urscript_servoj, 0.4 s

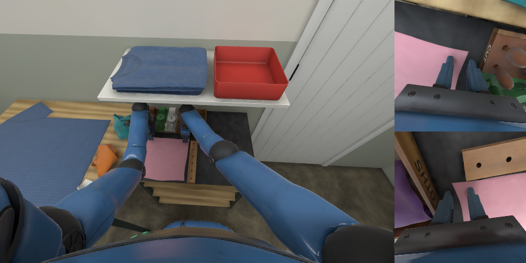R joints -29 49 31 5 -79 -62, 604 98 21, -3 9 -100, -100 0 3, 30. L joints 9 32 63 0 -97 -99, 609 299 21, -3 0 -100, 100 0 -3, 28. Torso joints 619. Head 3 54. Camera 103 4 794, 58 3 -81, 5 -100 0
servoj([-0.5053, 0.8634, 0.5348, 0.0947, -1.3823, -1.0836]) # right
rq_move(174) # right
servoj([0.1552, 0.5532, 1.1061, -0.0009, -1.6863, -1.7257]) # left
rq_move(178) # left
set_torso([0.619])
set_head([0.0511, 0.9500])

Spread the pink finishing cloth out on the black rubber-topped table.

servoj([-0.5052, 0.8862, 0.4688, 0.0955, -1.3373, -1.0880]) # right
servoj([0.1539, 0.5554, 1.0822, -0.0008, -1.6636, -1.7245]) # left
set_head([0.0534, 0.9492])
